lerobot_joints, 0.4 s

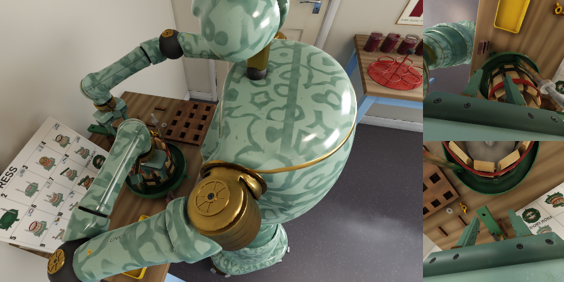R joints 92 9 -101 59 126 -96 94, 556 -60 985, -5 2 -100, 27 96 1, 60. L joints 72 32 -80 127 116 -124 47, 329 95 1000, 0 -1 -100, 100 3 0, 45. Torso joints 388. Base. Camera 15 359 1628, 22 -56 -80, -96 -29 -6
{"right_j1.pos": 92.2, "right_j2.pos": 9.0, "right_j3.pos": -101.2, "right_j4.pos": 59.0, "right_j5.pos": 125.9, "right_j6.pos": -95.5, "right_j7.pos": 93.6, "right_grip.pos": 55, "left_j1.pos": 72.5, "left_j2.pos": 32.0, "left_j3.pos": -79.5, "left_j4.pos": 127.5, "left_j5.pos": 116.5, "left_j6.pos": -123.5, "left_j7.pos": 47.2, "left_grip.pos": 41, "t1.pos": 387.6, "forward.pos": 0.0, "left.pos": 0.0, "turn_left.pos": 0.0}

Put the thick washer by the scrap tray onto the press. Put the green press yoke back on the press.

{"right_j1.pos": 89.4, "right_j2.pos": 14.4, "right_j3.pos": -103.7, "right_j4.pos": 65.4, "right_j5.pos": 93.1, "right_j6.pos": -73.5, "right_j7.pos": 80.7, "right_grip.pos": 55, "left_j1.pos": 63.4, "left_j2.pos": 51.9, "left_j3.pos": -80.2, "left_j4.pos": 136.8, "left_j5.pos": 103.3, "left_j6.pos": -113.6, "left_j7.pos": 68.8, "left_grip.pos": 41, "t1.pos": 386.4, "forward.pos": 0.0, "left.pos": 0.0, "turn_left.pos": 0.0}
